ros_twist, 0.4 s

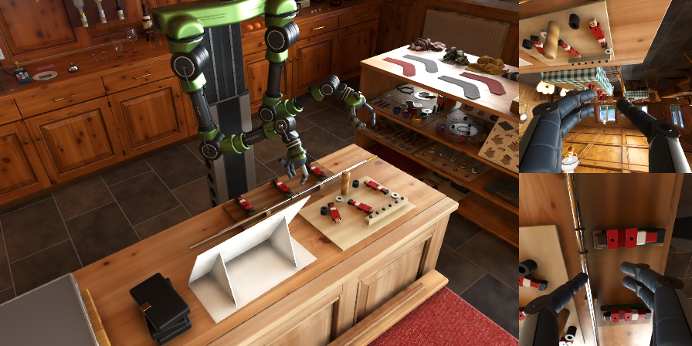R 425 24 962, -2 2 -100, -100 -2 2, 47, tips 0 -34 146, 12 29 147, -12 31 147. L 486 355 1124, 83 -16 -54, 24 97 8, 31, tips 0 25 146, 12 -24 147, -12 -24 147. Base. Camera 1492 -835 1967, -69 44 -58, 57 82 -6

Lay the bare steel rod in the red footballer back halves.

right_twist: {linear: {x: 0.049, y: -0.171, z: -0.004}, angular: {x: -0.04, y: -0.02, z: -0.02}}
right_gripper: {position: 0.032}
right_thumb: {thumb_x: 0.000, thumb_y: 0.013, thumb_z: -0.005}
right_index: {index_x: 0.000, index_y: -0.006, index_z: -0.002}
right_middle: {middle_x: 0.000, middle_y: -0.008, middle_z: -0.002}
left_twist: {linear: {x: -0.043, y: -0.246, z: -0.114}, angular: {x: 0.56, y: 0.60, z: -0.92}}
left_gripper: {position: 0.031}
left_thumb: {thumb_x: 0.000, thumb_y: 0.000, thumb_z: 0.000}
left_index: {index_x: 0.000, index_y: 0.000, index_z: 0.000}
left_middle: {middle_x: 0.000, middle_y: 0.000, middle_z: 0.000}
cmd_vel: {linear: {x: 0.000, y: 0.000}, angular: {z: 0.000}}
